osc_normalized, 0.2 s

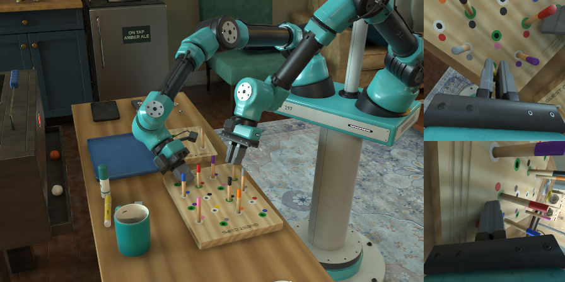R 794 -116 35, 0 77 -64, 0 64 77, 0. L 699 -25 86, 43 0 -90, -2 -100 0, 9. Camera 1605 619 709, -70 -56 -45, -62 78 0

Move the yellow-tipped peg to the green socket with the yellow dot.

[0.000, 0.000, 0.000, 0.000, 0.000, 0.000, 1.00, 0.000, 0.000, 0.006, 0.000, 0.000, 0.000, 1.00]
